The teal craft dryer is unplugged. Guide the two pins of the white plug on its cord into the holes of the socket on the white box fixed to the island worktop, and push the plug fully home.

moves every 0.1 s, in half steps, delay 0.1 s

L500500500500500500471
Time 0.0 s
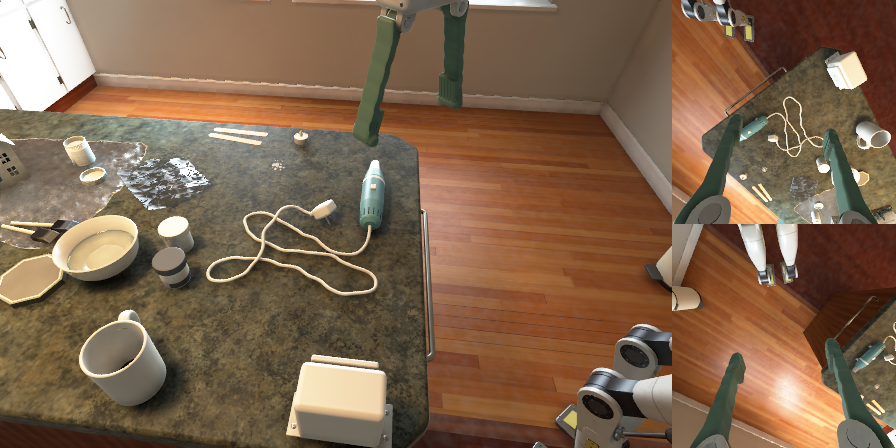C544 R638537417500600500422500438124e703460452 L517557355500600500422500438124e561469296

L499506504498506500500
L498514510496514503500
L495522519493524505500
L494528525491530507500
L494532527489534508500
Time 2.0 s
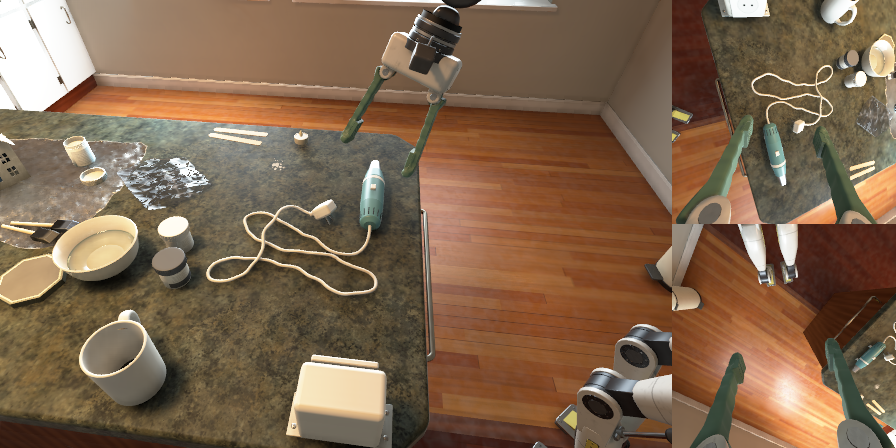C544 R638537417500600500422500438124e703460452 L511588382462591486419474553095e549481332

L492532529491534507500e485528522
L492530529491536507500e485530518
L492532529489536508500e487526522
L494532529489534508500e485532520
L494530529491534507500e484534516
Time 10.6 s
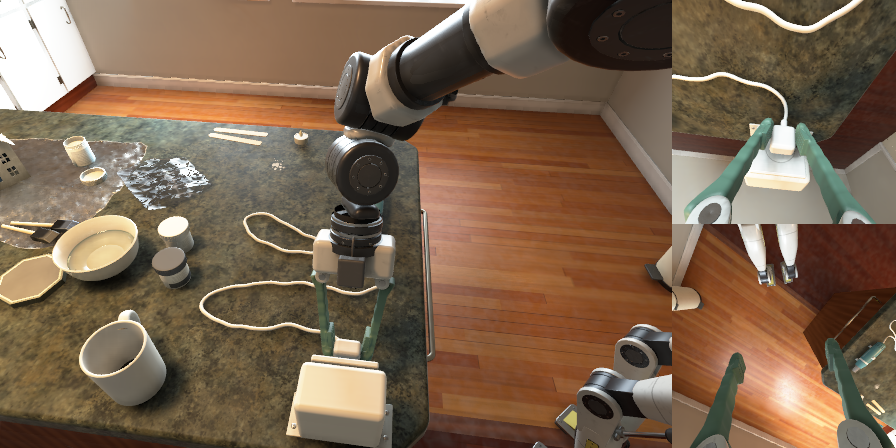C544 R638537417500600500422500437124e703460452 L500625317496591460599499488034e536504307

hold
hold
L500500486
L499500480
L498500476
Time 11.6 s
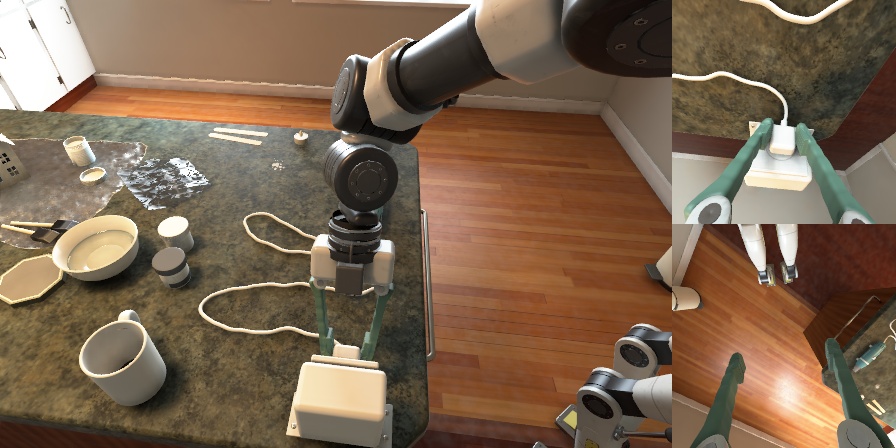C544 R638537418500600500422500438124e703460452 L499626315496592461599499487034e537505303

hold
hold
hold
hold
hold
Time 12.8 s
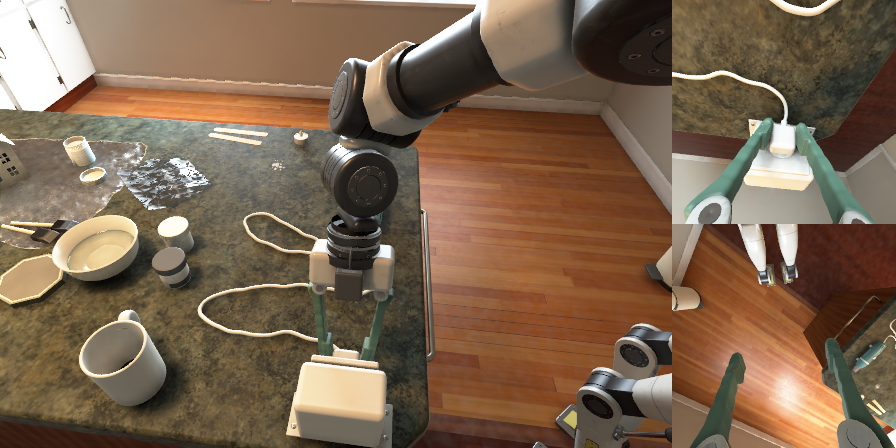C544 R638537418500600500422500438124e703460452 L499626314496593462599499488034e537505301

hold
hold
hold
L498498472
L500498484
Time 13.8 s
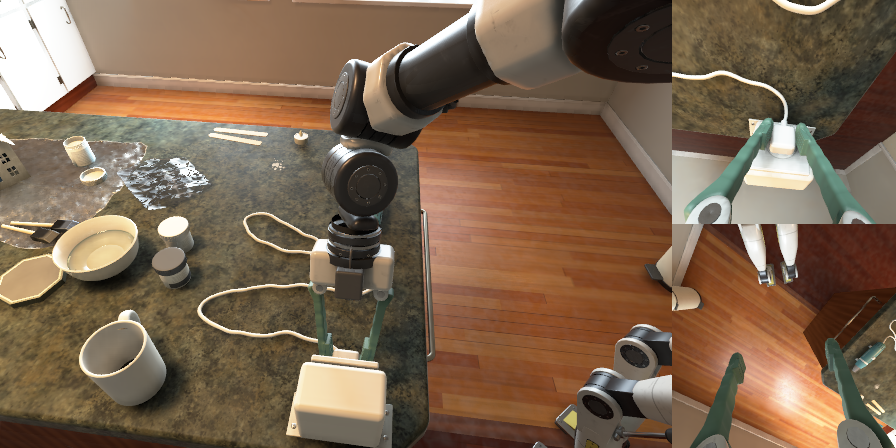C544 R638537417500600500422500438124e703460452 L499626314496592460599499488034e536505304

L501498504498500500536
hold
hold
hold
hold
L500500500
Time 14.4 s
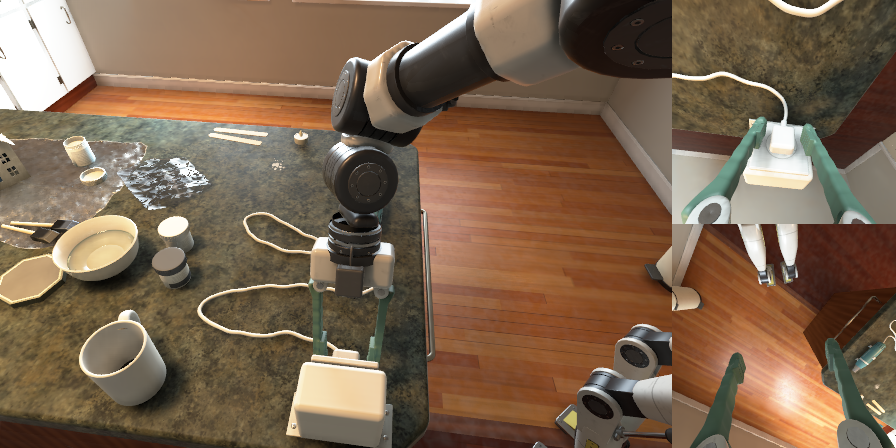C544 R638537417500600500422500438124e703460452 L499625314496591460599499488068e536504305

hold
hold
L501492506
L502480514
L502468524
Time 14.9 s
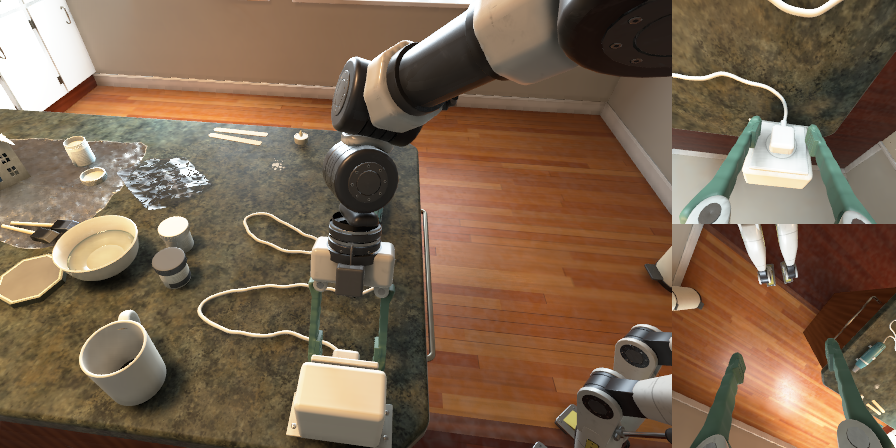C544 R638537417500600500422500438124e703460452 L499624315496591459599499488070e537503306

L503456532
L503444536e517454530
L503430534e523446529
L504428528
L503434518
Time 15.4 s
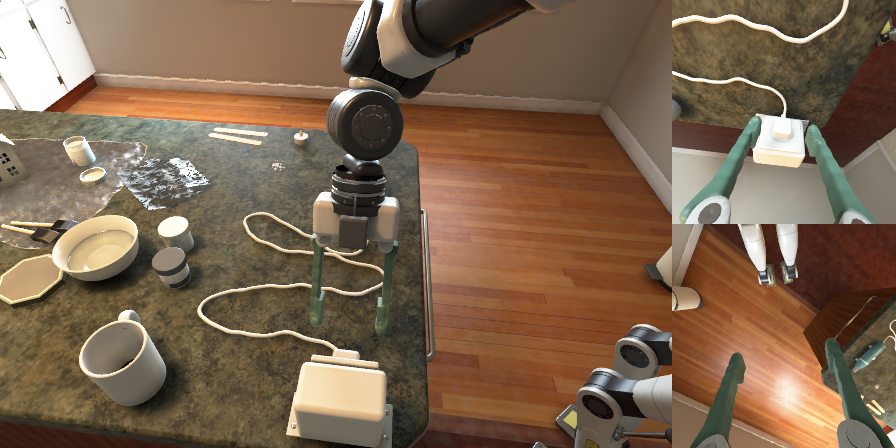C544 R638537417500600500422500437124e703460452 L500609324496591460599499488070e541492311

L499444510
L499458506
L501472504
hold
hold
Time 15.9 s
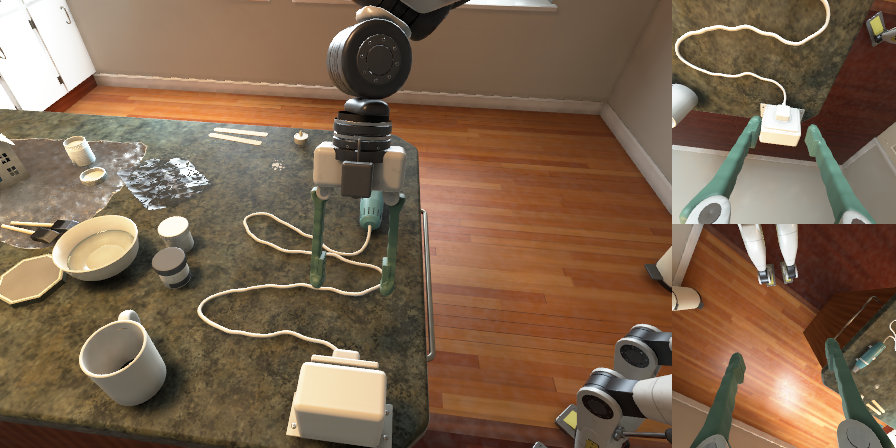C544 R638537417500600500422500438124e703460452 L501597326496591460599499488070e545486312

hold
hold
hold
L500500502
hold
hold
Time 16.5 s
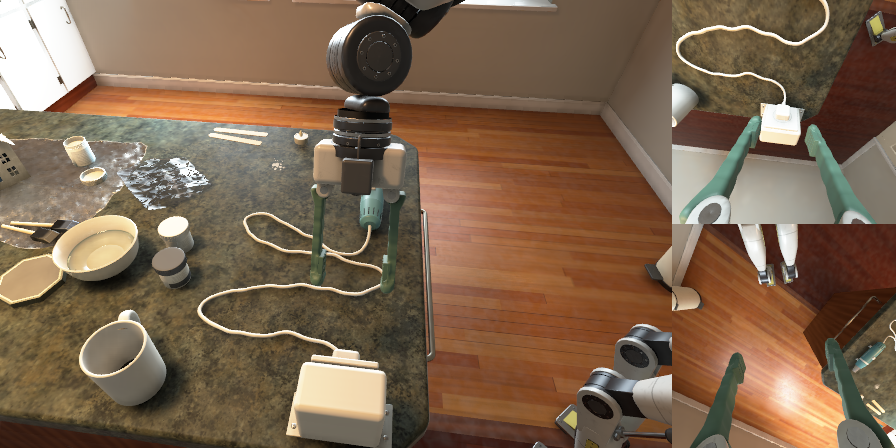C544 R638537417500600500422500438124e703460452 L501597326496591459599499488070e544486312

hold
hold
hold
hold
hold
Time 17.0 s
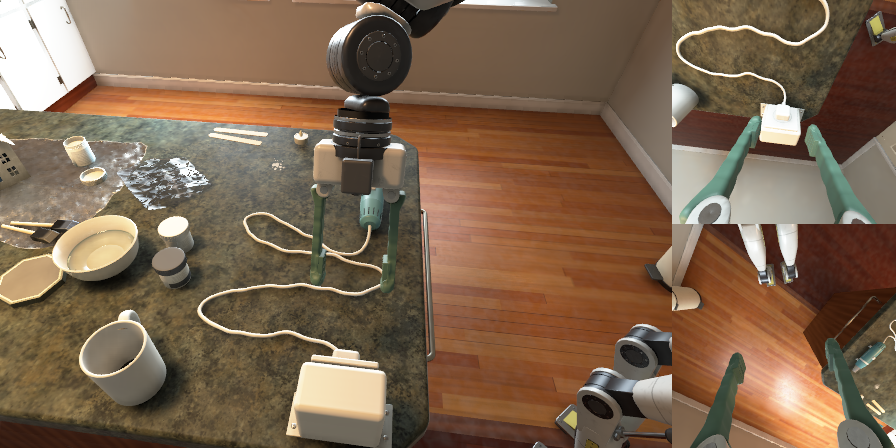C544 R638537417500600500422500438124e703460452 L501597326496591459599499488070e544486312

hold
hold
hold
hold
hold
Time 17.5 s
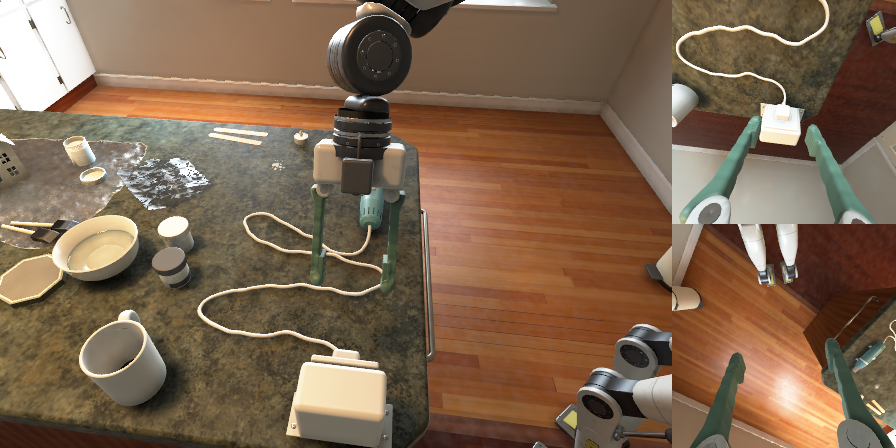C544 R638537417500600500422500438124e703460452 L501597326496591459599499488070e544486312

done
